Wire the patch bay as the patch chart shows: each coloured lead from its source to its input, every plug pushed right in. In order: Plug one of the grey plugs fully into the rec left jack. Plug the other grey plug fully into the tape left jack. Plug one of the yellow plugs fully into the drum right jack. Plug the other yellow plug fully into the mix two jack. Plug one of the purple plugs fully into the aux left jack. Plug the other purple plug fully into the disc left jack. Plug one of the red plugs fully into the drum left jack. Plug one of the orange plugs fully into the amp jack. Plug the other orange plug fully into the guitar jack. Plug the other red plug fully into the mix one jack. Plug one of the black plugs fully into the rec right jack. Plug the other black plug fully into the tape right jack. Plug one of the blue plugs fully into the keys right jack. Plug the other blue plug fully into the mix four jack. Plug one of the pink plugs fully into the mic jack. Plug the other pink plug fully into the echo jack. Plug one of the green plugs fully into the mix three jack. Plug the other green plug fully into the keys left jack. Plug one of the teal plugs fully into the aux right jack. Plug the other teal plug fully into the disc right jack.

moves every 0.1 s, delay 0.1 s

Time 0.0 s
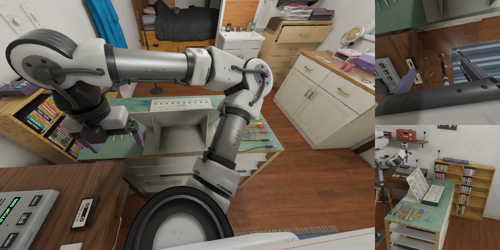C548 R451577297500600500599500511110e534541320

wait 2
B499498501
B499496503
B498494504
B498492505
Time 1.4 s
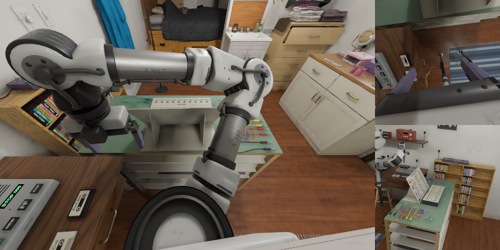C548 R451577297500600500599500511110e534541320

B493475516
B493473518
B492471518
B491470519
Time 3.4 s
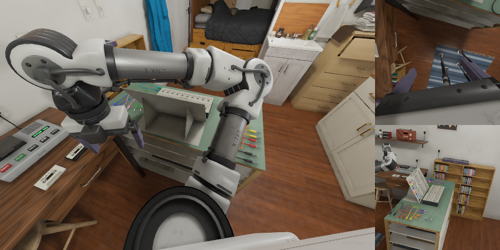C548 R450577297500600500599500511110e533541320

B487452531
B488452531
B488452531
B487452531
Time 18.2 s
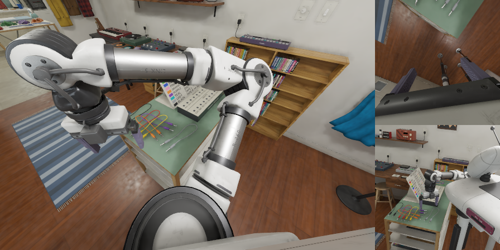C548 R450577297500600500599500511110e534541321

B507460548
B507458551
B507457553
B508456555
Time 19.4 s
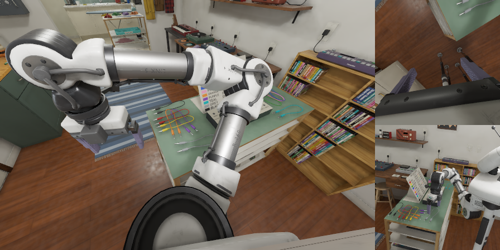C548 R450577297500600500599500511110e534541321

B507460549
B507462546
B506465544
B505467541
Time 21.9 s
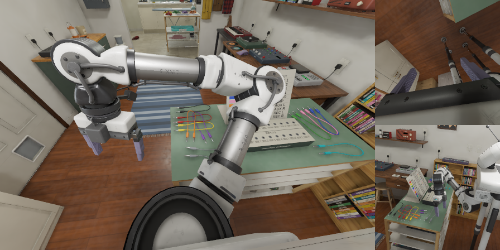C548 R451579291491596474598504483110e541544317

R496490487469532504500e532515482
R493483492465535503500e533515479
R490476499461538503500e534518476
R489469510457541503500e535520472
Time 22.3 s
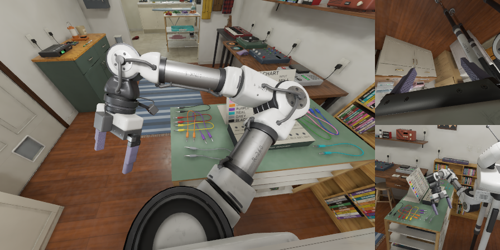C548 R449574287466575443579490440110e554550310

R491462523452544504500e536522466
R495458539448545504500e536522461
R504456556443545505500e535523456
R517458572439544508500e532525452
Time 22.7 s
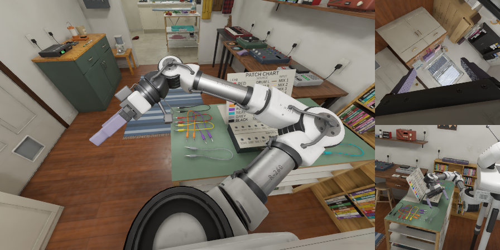C548 R446558299423527442535441427110e569558296

R534464587435543511500e530527447
R554475597432541515500e526527443
R576490601430538521500e522527439
R596509598430536527500e516526438
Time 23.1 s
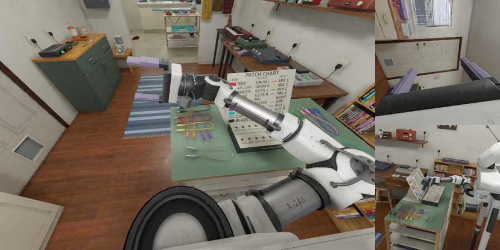C548 R464544336403477499523403493110e581568275

R614528591433536532500e511526438
R623541580441537531500e506520444
R621547565452537524500e502511456
R611546550463536514500e500505471
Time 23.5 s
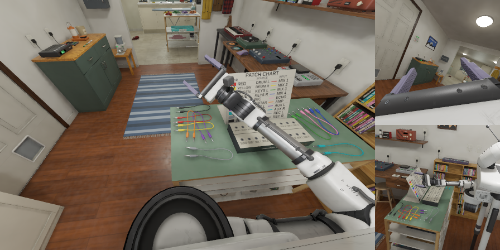C548 R519559375441475577577452543110e586577246

R601542535469533506500
R593540521472529502500e500498486
R588538508473526502500
R580537497473522502500
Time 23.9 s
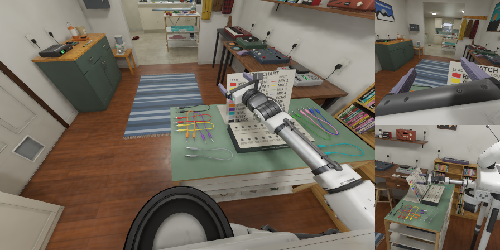C548 R555575384477506597593472524110e586577240

R571535487474519503500e499503490
R561532480476517503500e500522493
R551532474477514505500e500513492
R542524472479511505500e498494492
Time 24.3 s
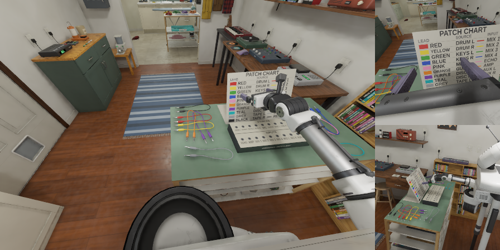C548 R583589377501540592598483506110e585574235

R534521470481509506500e499495494
R528521471482508506500e499497495
R521514474485506506500
R516512475488504505500
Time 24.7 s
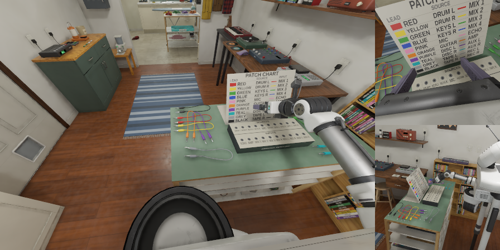C548 R597599365507564577600493496110e584573231

R512508479490503504500
R508506483492503504500
R505504489494502503500
R503502493
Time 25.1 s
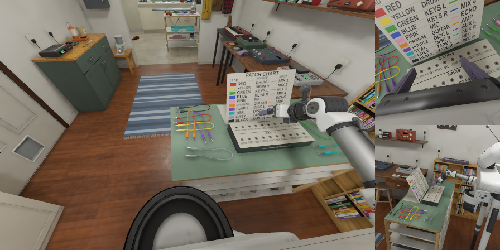C548 R602603356506574567600500492110e584571229

R501502497498500500500
hold
R500500501
hold
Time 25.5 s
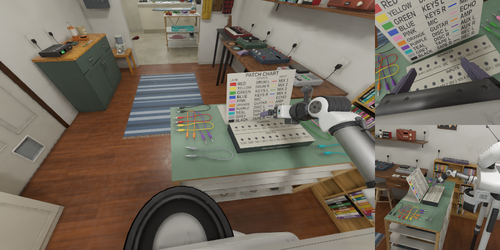C548 R602603355505575566600500492110e584570229

R499500500500500500460
R494501498498503501460
R486503496495506501460
R472505494489512501460
R459507491484517503460
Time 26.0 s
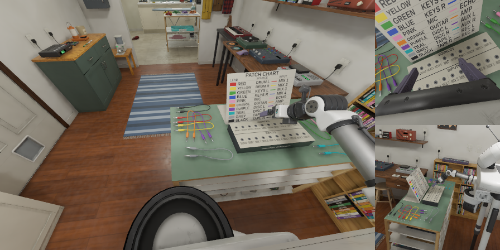C548 R599604355507577563599500488093e584568229

R452507488481520505460e495457525
R449505487480521506461e493459532
R448503487480522508500e495473538
R448502488481522510500e498490540
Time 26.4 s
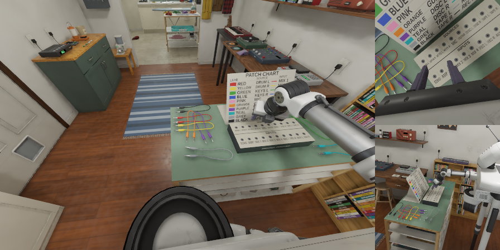C548 R580606351516591538592500462040e582552239

R448501488481522512500
R448502488482522514500e498500537
R449503489483521515500e501513534
R450505489484521516500
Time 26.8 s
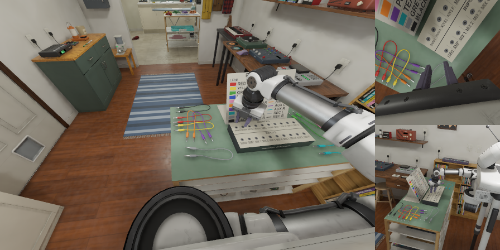C548 R556607345505600506572501431030e581550258

R451508490485521518500
R453512490487521519500
R456518491489521520500e504522507
R459524492490521521500
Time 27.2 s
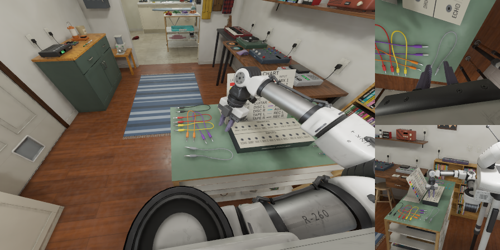C548 R535611341478597488548500412030e582557265

R465529493492521522500
R471533494493520522500
R477536497495519522500
R482537498497519521500e504549475
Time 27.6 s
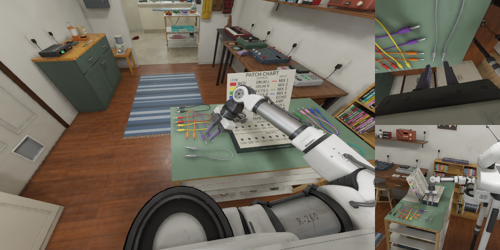C548 R521624339446583489520500402030e585576260

R489530499498515516500e501540478
R495521499500510511500e499527484
R498511500500505506500e499516491
R499504500e500505496
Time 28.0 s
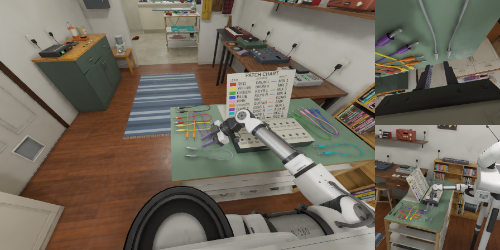C548 R517635338429571499502500400030e585587253

hold
hold
R497503500500502500497
R492506500500504500500
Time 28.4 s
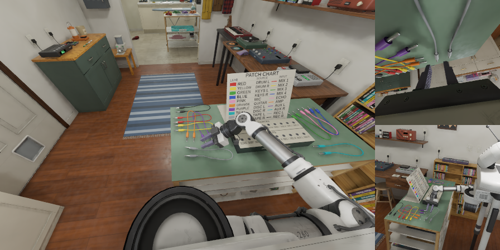C548 R517636338428569500500500400030e585588253

R486510500500506500500
R482514501501507500500
R482517501500507500500
R484517501500505500500
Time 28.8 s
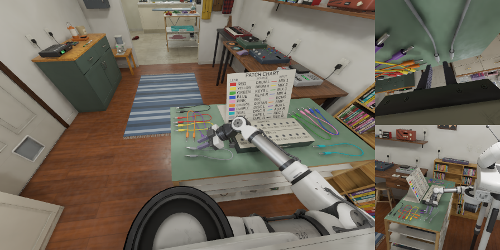C548 R512640338428569506493500400027e585590251

R488515501
R492512501
R496507501
R498504500
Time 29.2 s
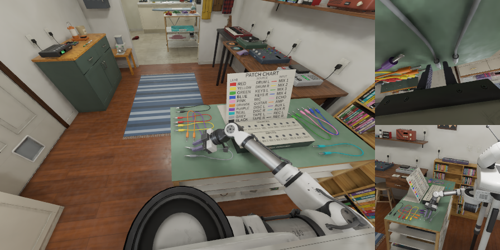C548 R506647339428569509488500401027e584594252

hold
hold
R501500500500501500473
hold
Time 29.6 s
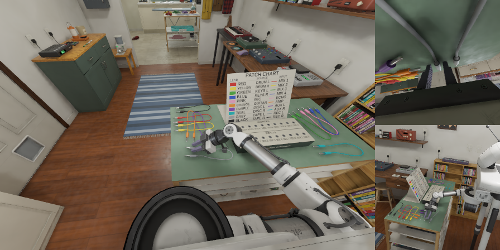C548 R506648339428569509488500401027e584594253

R500500500
hold
hold
hold
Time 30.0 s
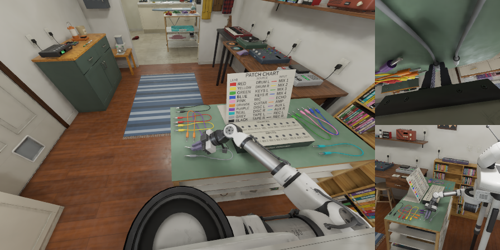C548 R506648339428569509487500401013e584594252

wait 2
R500495500
R500488500500499499500
R501477499500495496500e503478508
R501468498499491492500
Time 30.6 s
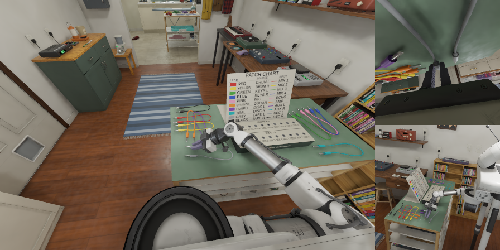C548 R506644339429570509489501401013e584593252

R502459498499487488500
R502454498500482484500
R503451498502479482500e493445530
R504451497503479481500
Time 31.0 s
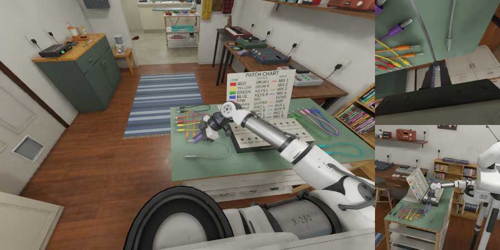C548 R507626338444582495510501401013e585576262

R505451497505479481500
R505450497506478481500
R505450496507478482500e484455511
R506451496508478483500e487466507
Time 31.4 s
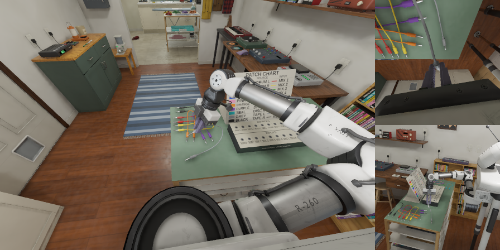C548 R509602337475596489544501410013e578549272

R507451495510479483500e492480504
R508452495512479484500e492481499
R509452494513479485500e494481492
R511452492513479486500e497487490
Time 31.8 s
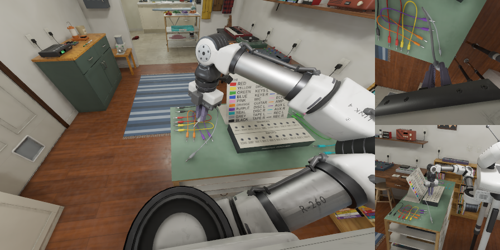C548 R512584335498600499567501426013e575543272

R513453491514479488500
R515454490516478489500
R517457487517478490500
R520460484517479491500e510506461
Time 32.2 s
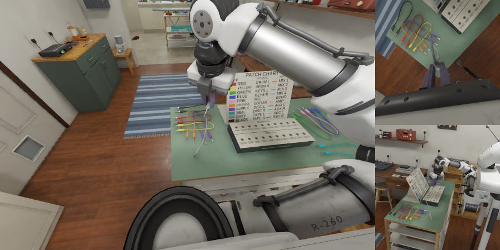C548 R518561329512595527589501455013e576540263

R524467481517480493500e511511448
R525474480516482495500e509515440
R521484483512486497500e506517449
R515491488508491498500e504516467
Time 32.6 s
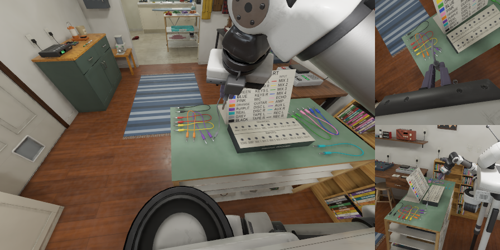C548 R527550322511586549597501477013e579544246

R507497495504495499500
hold
R500500500
hold
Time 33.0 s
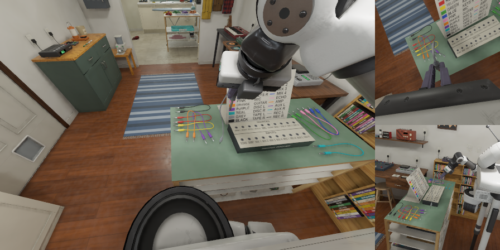C548 R530549320509583554599500484013e581549237

hold
hold
hold
hold
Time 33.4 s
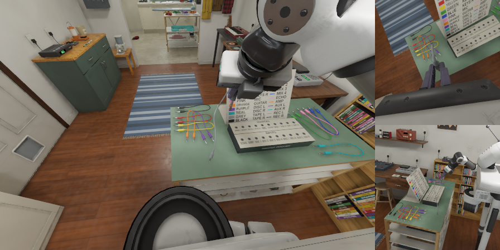C548 R530549320509584554599500484013e581549237

B496501500
B484502499
B469504498
B455506498
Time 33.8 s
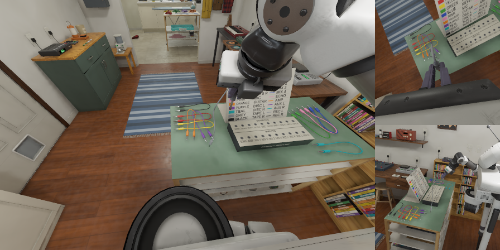C549 R530549320509584554599500484013e581549238

B446508497
B441509497
B442509497
B448507497
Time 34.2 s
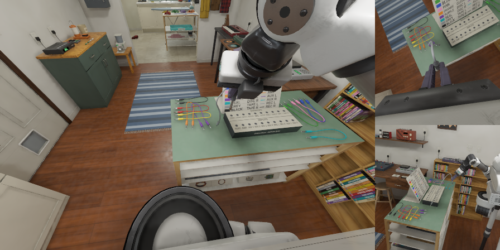C548 R530549320509584554599500484013e581549238

B459506497
B473504498
B488502500
hold
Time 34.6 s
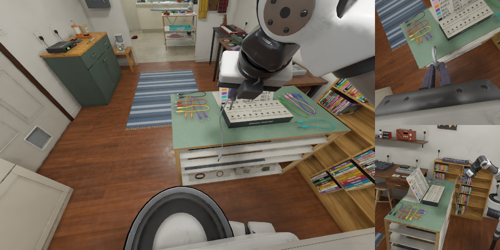C548 R530549320509583555599500484013e581549238

hold
hold
hold
hold
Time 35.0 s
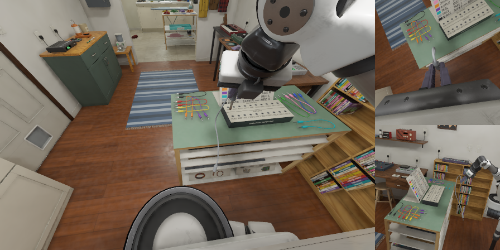C548 R530549320509584554599500484013e581549237

hold
hold
hold
hold
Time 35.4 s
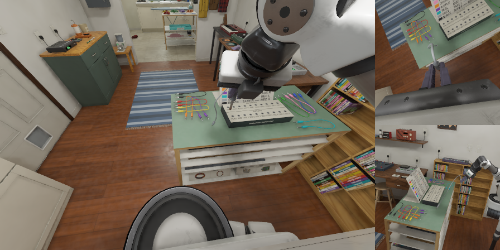C548 R530549320509584554599500484013e581549237

hold
hold
hold
hold
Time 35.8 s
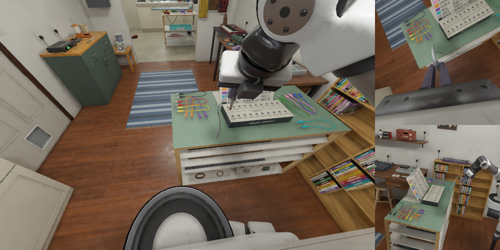C548 R530549320509584554599500484013e581549237

hold
hold
hold
hold
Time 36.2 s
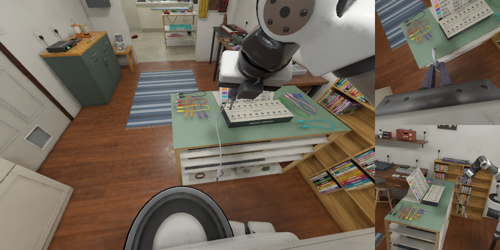C548 R530549320509584554599500484013e581549237

R508504500501500500500e500504489
R518510500502499500500e501513479
R532517500503498500500e503527472
R544523500504498499500e505543472
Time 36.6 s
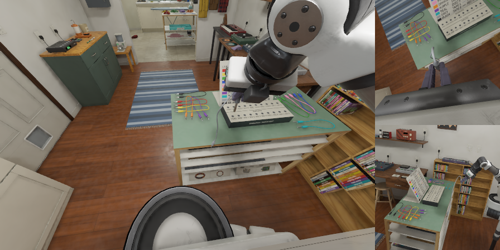C548 R535552320508583556599500485013e581551233

R552527500504497499500e506558479
R555529500505497499500e504567488
R556530501505497499500e500569493
R556530501505497499500e495566497
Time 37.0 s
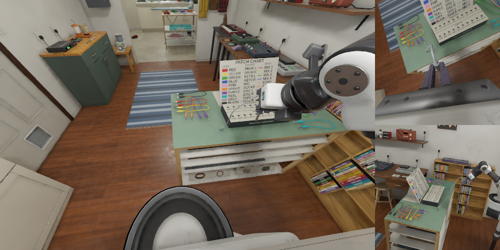C548 R557564320506579562599501489013e583575224

R557530502504496499500e493563503
R557530503504495499500e490555505
R556531506504495500500e489547507
R555530509504495500500e490535506
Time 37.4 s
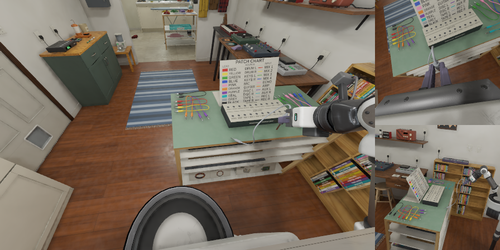C548 R581576320503574567600500496013e580601225

R553530515505495499500e492526508
R552530521505495499500e496517512
R549530528504494500500e499511517
R545528534504494500500e503504524
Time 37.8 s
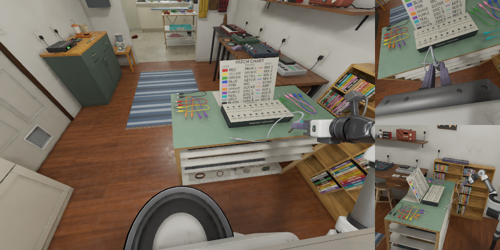C548 R603590327497570571600500504013e577613228

R538526543503496500500
R532524549502497500500
R525520555
R519516559502500499500
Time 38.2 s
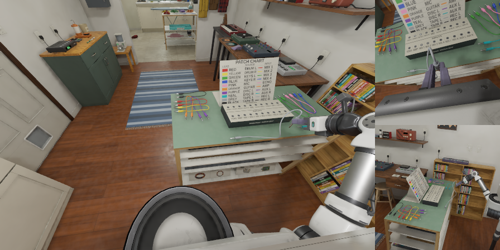C548 R618601345491568573599501511013e579613241

R514512562501500499500
R511510564501500499500
R509508565501500499500
R508509562501500500500
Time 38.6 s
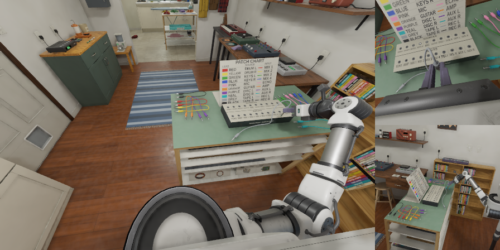C548 R624607370491567573599500512013e580607260

R507513553501500500500
R506518541e492484534
R504521526
R502521512
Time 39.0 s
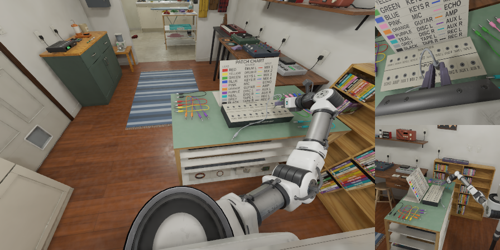C548 R628615390490567574599500513013e577599279

R500517505501500500500
R499511502
R499505501
R500501500
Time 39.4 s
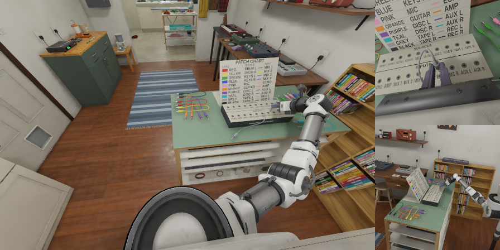C548 R627622392490566574599500513013e575602282

hold
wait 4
R500499501
hold
hold
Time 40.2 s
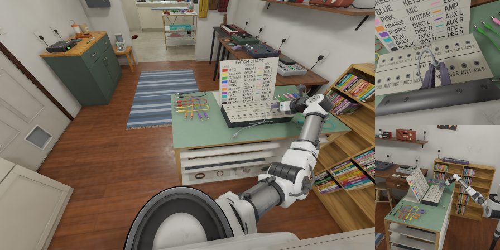C548 R628622392490566574599500513013e575601282

hold
R500501500
R500504500
R500506500
R500506500
R500505501
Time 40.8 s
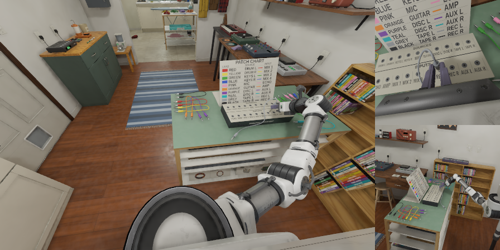C548 R628623392490566574599500513013e575602282

R500504502
R500504503
R501504503
R501503503
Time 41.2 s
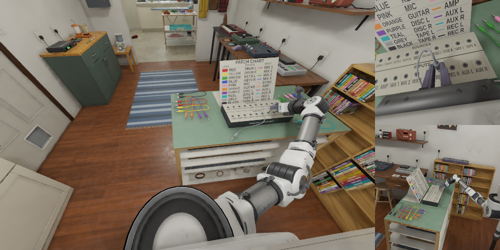C548 R628625393490566574599500513013e575602283

R500503502
R499504501
R500505499
R500506499
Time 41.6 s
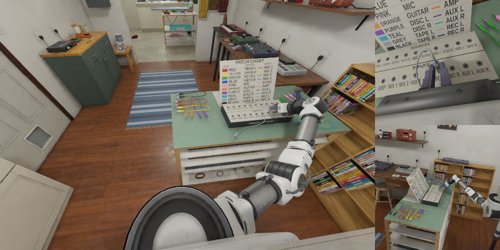C548 R628626394490566574599500513013e574602284

R500507500
R500506500
R500506500
R500508500
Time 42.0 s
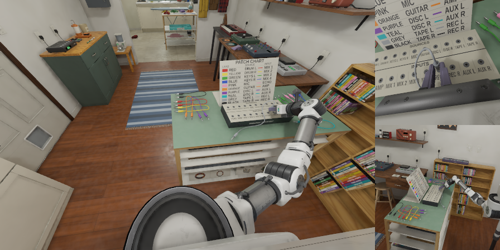C548 R628628394490566574599500513013e574604284

R500509500
R500509500
R500508500
R500510501
